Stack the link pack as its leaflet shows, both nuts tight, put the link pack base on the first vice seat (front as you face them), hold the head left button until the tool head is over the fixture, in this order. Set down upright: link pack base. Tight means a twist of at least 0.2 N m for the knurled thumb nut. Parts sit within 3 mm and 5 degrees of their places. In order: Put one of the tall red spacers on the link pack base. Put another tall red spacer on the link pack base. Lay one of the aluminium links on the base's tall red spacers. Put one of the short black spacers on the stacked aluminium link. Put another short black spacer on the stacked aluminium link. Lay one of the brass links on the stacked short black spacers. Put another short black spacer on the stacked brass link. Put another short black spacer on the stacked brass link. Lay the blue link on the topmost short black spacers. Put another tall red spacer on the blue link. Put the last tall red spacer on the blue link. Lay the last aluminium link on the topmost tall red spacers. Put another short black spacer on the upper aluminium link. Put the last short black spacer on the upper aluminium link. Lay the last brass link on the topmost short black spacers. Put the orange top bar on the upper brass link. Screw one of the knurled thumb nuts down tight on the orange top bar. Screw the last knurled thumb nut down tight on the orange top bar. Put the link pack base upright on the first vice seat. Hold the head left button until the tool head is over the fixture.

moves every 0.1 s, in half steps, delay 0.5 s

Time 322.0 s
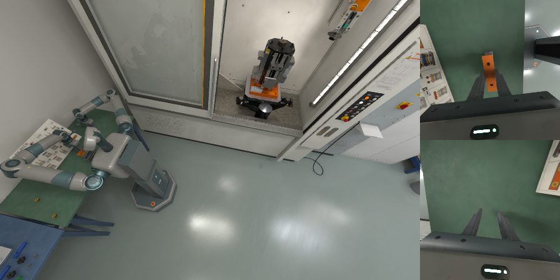C558 R212847486500600500402500520046e280767536 L219831416500600500598500481027e214736336

L502518498
L502526498
L501524496502500500518
L501524496
R500500498
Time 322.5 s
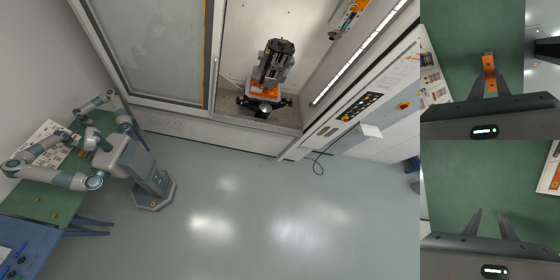C558 R212847486500600500402500520046e280767536 L219832416500600500598500481027e214737336

hold
hold
hold
hold
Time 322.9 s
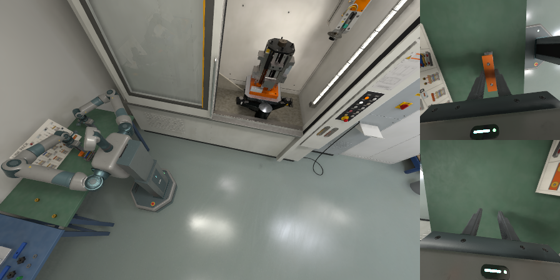C558 R212846486500600500402500520046e280767536 L219835416500600499598500482044e213739337

hold
hold
L498478481
L494460458
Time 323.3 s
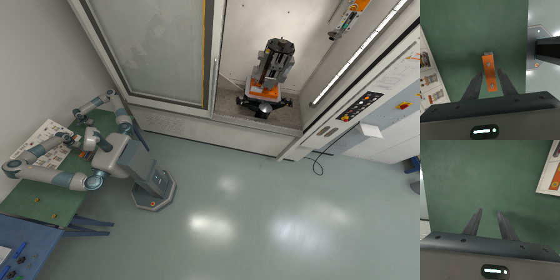C558 R212847486500600500402500520046e280767536 L219837416500600500598500482045e212740336

L485460422
L477474387e505484393
L461494368
L447506363
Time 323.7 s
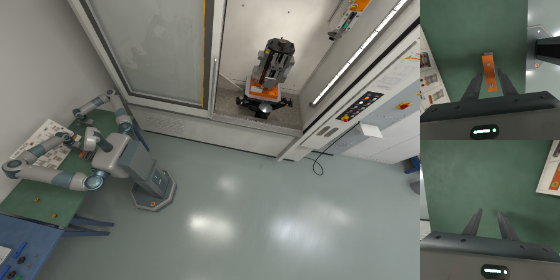C558 R212847486500600500402500520046e280767536 L219836416500600500598500482045e213739336

L433516366
L424524371498500500500
L417528375e511536394
L414530377498500500497e513536401
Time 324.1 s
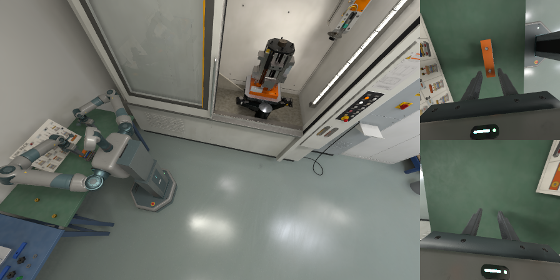C558 R212847486500600500402500520046e280767536 L215831401500600501598500481045e214736320

L412532379e516538407
L412532379e517540414
L412532379e518542420
L412532379e518540428
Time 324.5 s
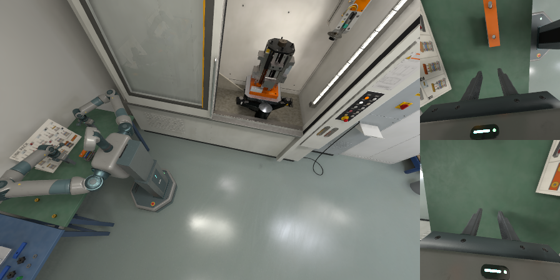C558 R212847486500600500402500520046e280767536 L204835381500600501598500481045e215741300

L412532379e519538434
L412532379
L410532378
L409532380
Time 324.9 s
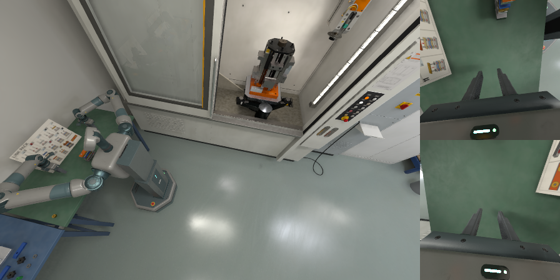C558 R212847486500600500402500520046e280767536 L190840362501600501598499481042e218747285

L411532381
L411530381
L413530383e503534484
L418528388
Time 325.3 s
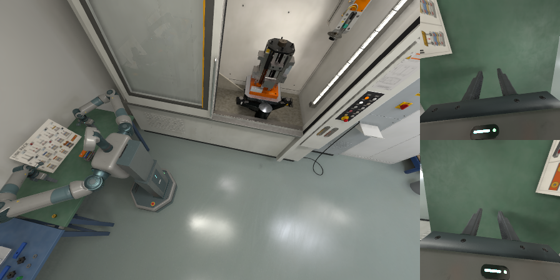C558 R212847486500600500402500520046e280767536 L175845343501600501598499481042e221753275

L430526403
L442520421
L465512450
hold
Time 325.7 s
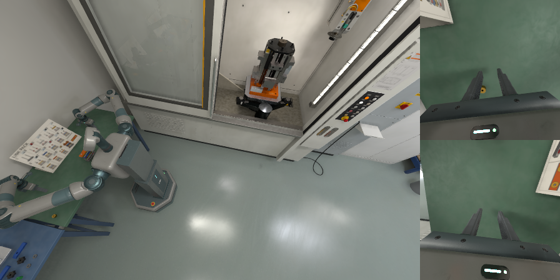C558 R212847486500600500402500520046e280767536 L161850324501600501598499481042e223760270

hold
L498498498
hold
hold
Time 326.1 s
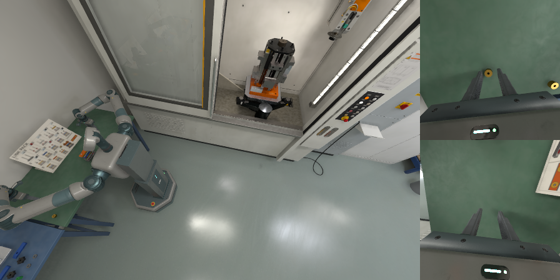C558 R212847486500600500402500520046e280767536 L151854310501600501598499481042e222764269

L502498500
hold
hold
hold
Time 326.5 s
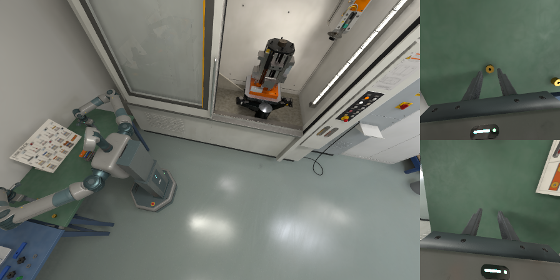C558 R212847486500600500402500520046e280767536 L150855309500600500598500481042e222764269

hold
L502498502
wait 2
L507514507
L508528510
L508538510
L505536505
L504524503
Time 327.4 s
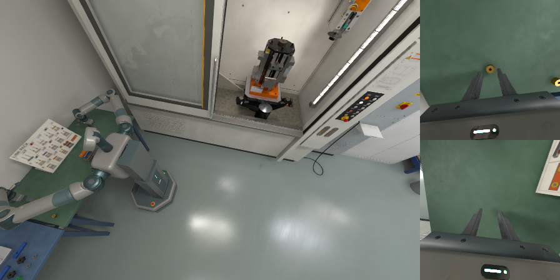C558 R212847486500600500402500520046e280767536 L150855310500600500598500481042e222764269

hold
L502502500500500502500
L502500500500500502471
hold
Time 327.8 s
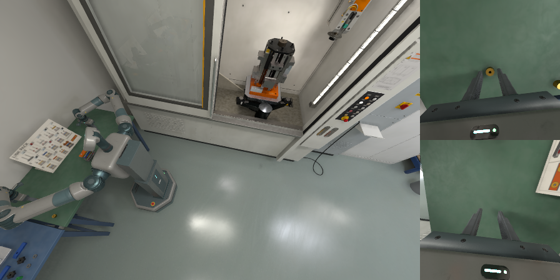C558 R212847486500600500402500520046e280767536 L151859311500600500598500481042e221766270

hold
hold
hold
hold
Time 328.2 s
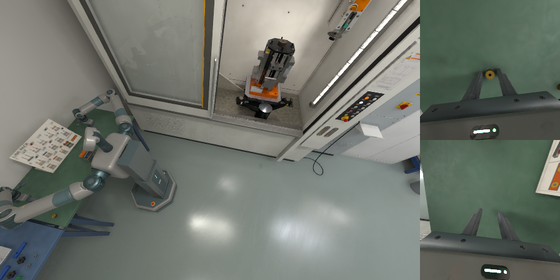C558 R212847486500600500402500520046e280767536 L151862311500600500598500481042e221767270

L507472507
L512446521
L527430550e500460510
L543430580e493454523
L557440605e487456534
L562450618e484460542
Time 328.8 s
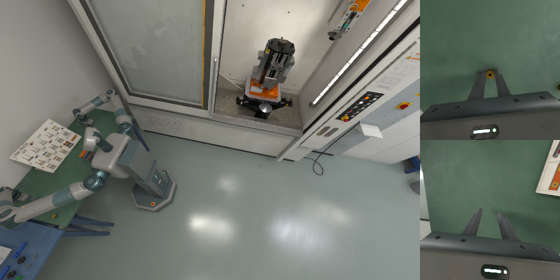C558 R212847486500600500402500520046e280767536 L151861311500600500598500481026e221767270

L563458625e480466549
L565462625e479466555
L567464627
L567464627
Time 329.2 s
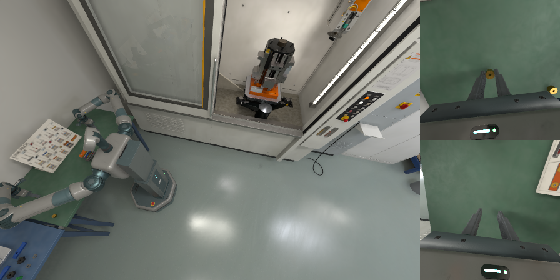C558 R212846486500600500402500520046e280767536 L156851322499600500598501482026e222760271

L567466625
L567466625
L567466625e477470583
L567466627e480466590
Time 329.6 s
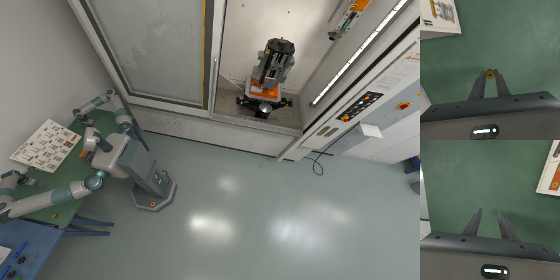C558 R212847486500600500402500520046e280767536 L165845342499600500598501481026e219754279

L567466625
L567466625
L567466625
L565466625
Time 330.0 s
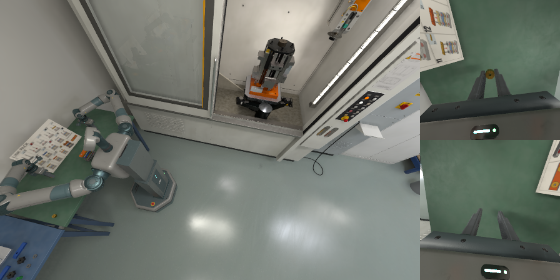C558 R212847486500600500402500520046e280767536 L175840362499600500598500482026e215749290

L565466625e493478609
L565466625e499476610
L564466621e503476611
L561468614e506482605
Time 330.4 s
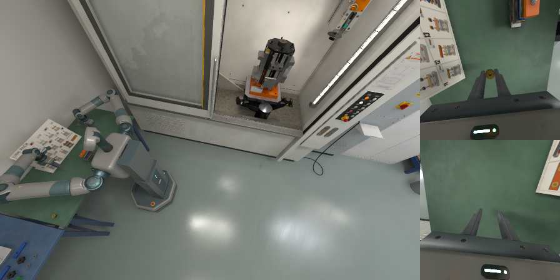C558 R212847486500600500402500520046e280767536 L185834382500600500598500481026e213744305

L554472598e508486591
L544478578
L529484549
hold
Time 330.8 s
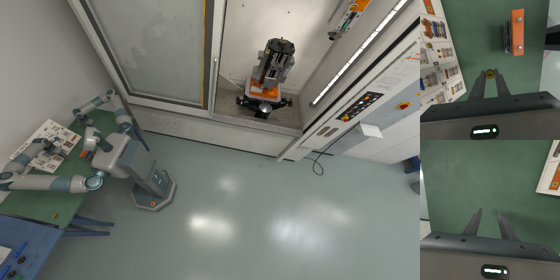C558 R212847486500600500402500520046e280767536 L195830402500600499598500482026e212739322

hold
hold
L502498498
hold
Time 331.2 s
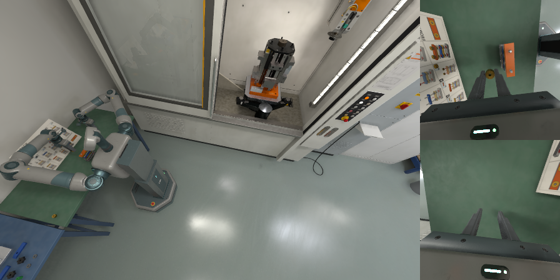C558 R212847486500600500402500520046e280767536 L202826417500600499598500481026e213737335

hold
hold
L501498496
L501498494
hold
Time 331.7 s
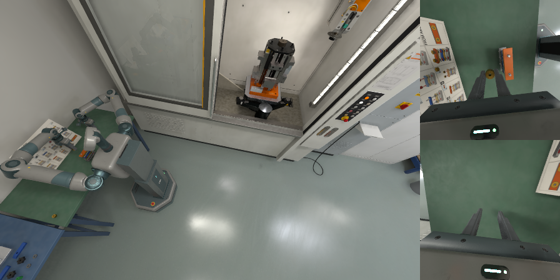C558 R212847486500600500402500520046e280767536 L203825418500600500598500481026e214737336

hold
hold
hold
hold
hold
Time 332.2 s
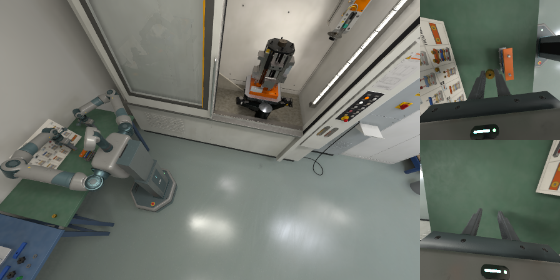C558 R212847486500600500402500520046e280767536 L203826418500600500598500481026e214737335

hold
L514500489
L531500480
L547500470
L556500466
L558502465
L556504464
L549510469
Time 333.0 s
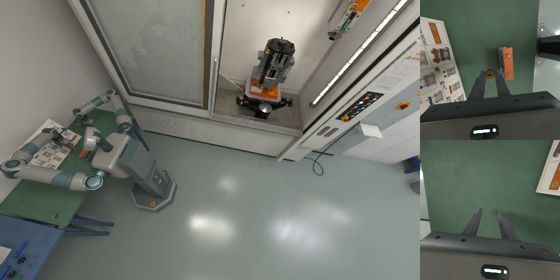C558 R212847486500600500402500520046e280767536 L204826417500600500598500481026e214736334

L537516477
L523520484500500498500e497506495
L512522490
hold
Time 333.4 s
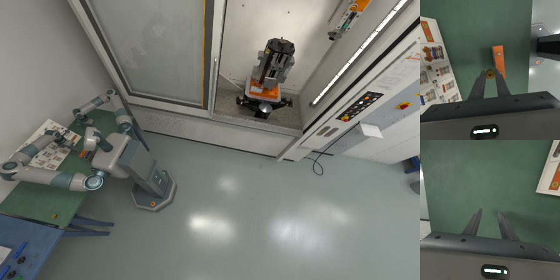C558 R212847486500600500402500520046e280767536 L212826412499600500598501481026e214734330

hold
L502502498
hold
hold
